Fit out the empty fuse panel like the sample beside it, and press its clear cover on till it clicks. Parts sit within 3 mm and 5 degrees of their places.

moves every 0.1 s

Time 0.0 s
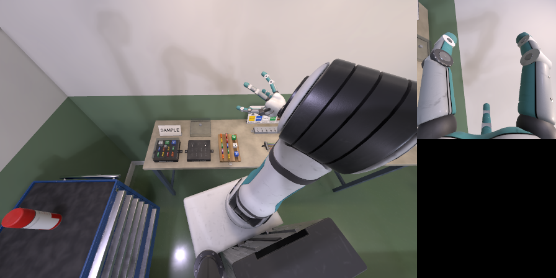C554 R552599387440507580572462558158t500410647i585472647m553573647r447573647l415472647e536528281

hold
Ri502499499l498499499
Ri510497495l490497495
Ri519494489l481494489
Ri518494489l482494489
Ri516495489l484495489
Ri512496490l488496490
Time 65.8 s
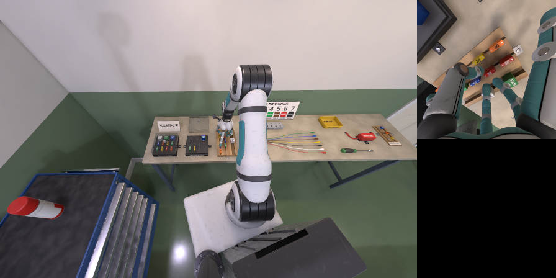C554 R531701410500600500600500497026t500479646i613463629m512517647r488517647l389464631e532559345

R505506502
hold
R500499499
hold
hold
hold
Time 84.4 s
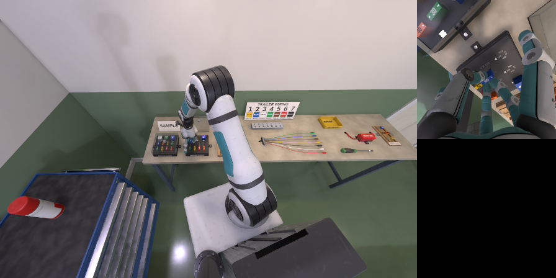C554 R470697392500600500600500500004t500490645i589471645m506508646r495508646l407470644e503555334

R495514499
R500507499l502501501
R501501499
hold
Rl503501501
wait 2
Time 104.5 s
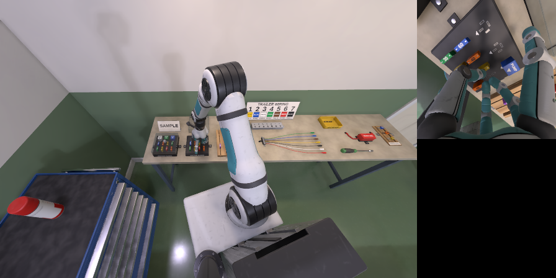C554 R490697392500600500600500500015t500484645i596469642m508512646r491512645l407470643e512553335

R538495497t500496501i513496491r497505501l485495490
R548499497t500499501i511497492l489496491
R554499496i507498494l495498495
R555499495l494498494
R553500495
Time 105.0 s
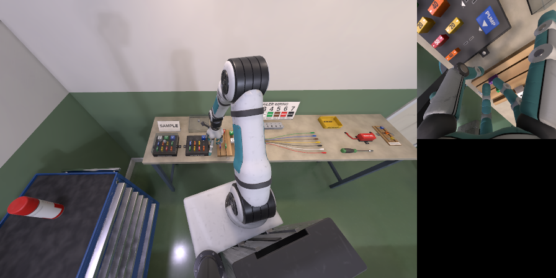C554 R514696389500600500600500500026t500479646i611464631m512517646r488516646l394465635e524548334

R546507496
R537513497
R526515498
R516514499
R507508498i501500499
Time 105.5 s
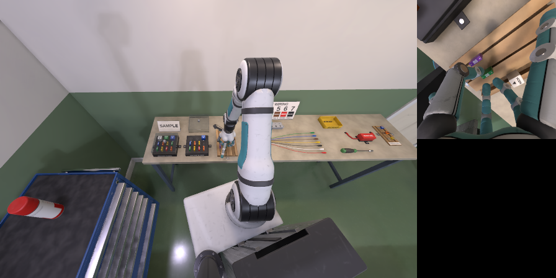C554 R532703388500600500600500500026t500479646i612464630m512517646r488516646l392465634e533551338

R502502499
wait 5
R500499499
hold
hold
R500500499
hold
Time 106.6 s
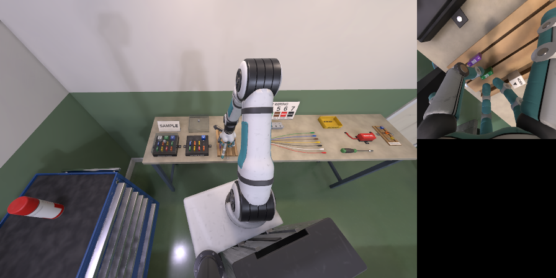C554 R532703388500600500600500500026t500479646i613464629m512517646r488516646l392465634e533552338

Rt500501500m499499500r501499500
R501503500500499501500t500505500m497496500r503496500
R501507500
R501508500t500505500m497496500r503496500
R500506499t500505500m497496500r503496500
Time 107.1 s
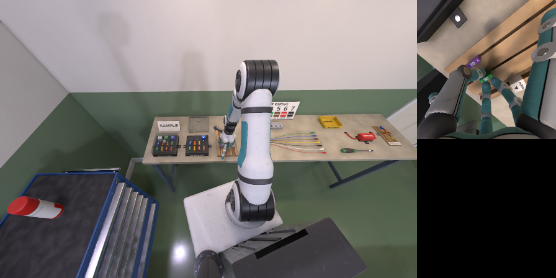C554 R532706388499600500600501500016t500484646i613464629m509513647r491513647l392465634e533553340

R500503499t500505500m497496500r503496500
Rt500505500m497496500r503496500
Rt500505500m497495500r503496500
R501498499t500499500m498497500r501499500
R501494499t500514491i497500503m492489492r508489492l496499497
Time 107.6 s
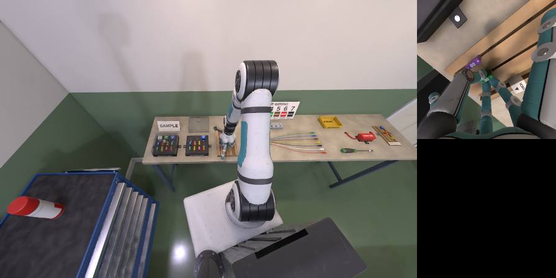C554 R532706388499600500600501501009t500487648i613464629m507510648r493510648l392465634e533554340

R499487499t500527479i494501505m485480481r515479481l499500499
R493475500t500535469m481474473r520474473l503501502
R486467501i494502505r519475474l506502505
R475471501t500533471i494502505m482475475r518475475l506502505
R465481502t500532472i494502505l506502505
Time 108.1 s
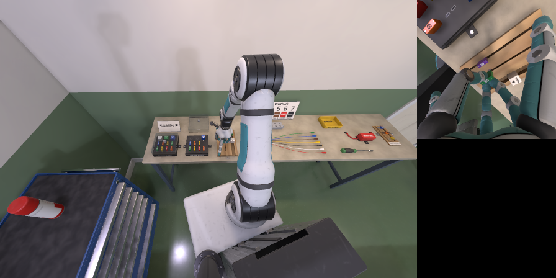C554 R524694389500600500600500501004t500490645i605466636m506508646r494508646l396466637e530547333

R456491504i494502505l506502504
R450497504i494502504
R451499502
R455501502i498501501r518474475l504501502
R465508502i497501502l505502503
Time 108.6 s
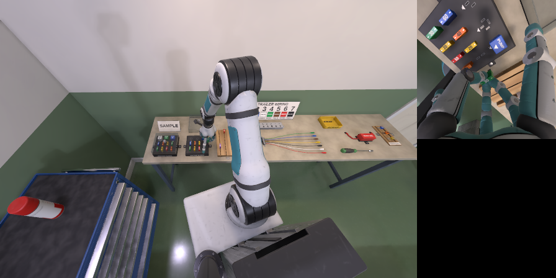C554 R499693391500600500600500501004t500490645i598468641m506508646r494508646l403468641e518548332

R476516501i496502503l505502503
R487517501l505502503
R495514500i498501501
R499507500i501500499
hold
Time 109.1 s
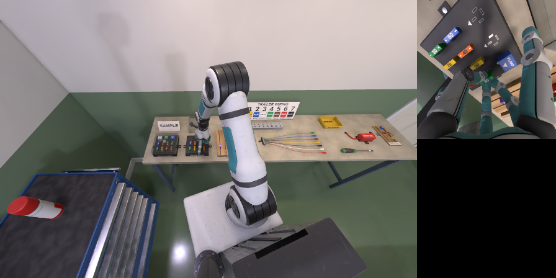C554 R493700392500600500600500500004t500490645i595469643m506508646r494508646l408470644e513554337

Ri499500500r517474475l501500500
hold
Ri497501502l501500500
Ri497501502l502500501
hold
Ri499500500
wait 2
R502500499t500532473i498501500
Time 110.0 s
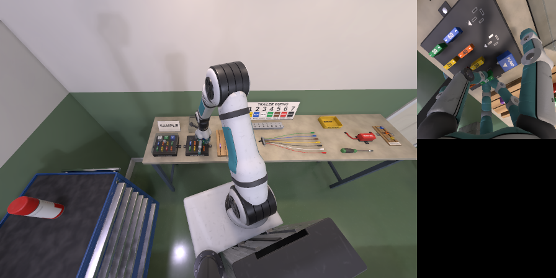C554 R493700392500600500600500501004t500490645i592470644m505508646r494508646l411471645e513554337

R502500499500499500500
R502501499
R502503499500499500500
R502504499
R501504499
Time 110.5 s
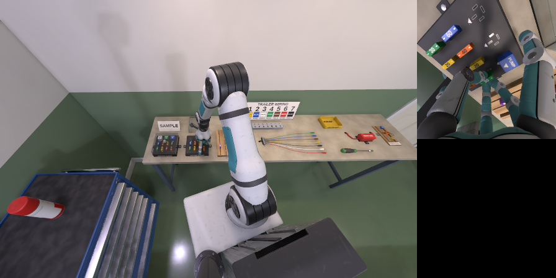C554 R493701392500600500600500502004t500490645i589471645m505508646r494508646l411471645e513554337

R501504499
R501505499
R501506499
R501507499
R501508499
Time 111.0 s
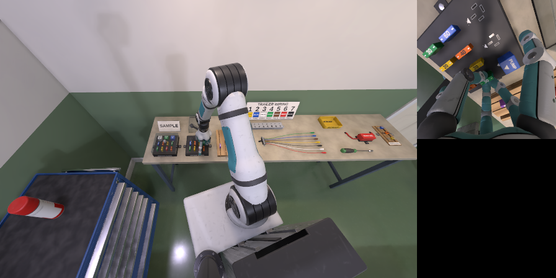C554 R493703392500600500600500502004t500490645i589471645m505508646r494508646l411471645e512556339

R501509499
R501510499
R501509499
R501510499t500532472i500500501r518475475
hold
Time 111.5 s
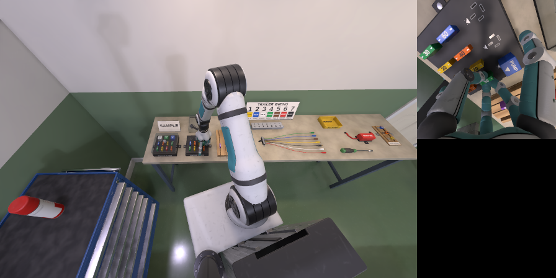C554 R493704393500600501600500502003t500490645i589471645m505508645r494508645l411471645e512557340

hold
R502504499t500518488i499500500m490486489r510486489
R502500499t500500501i500500499m500499500r500499500
R502499499t500499500m500501500r499500500
R501498499
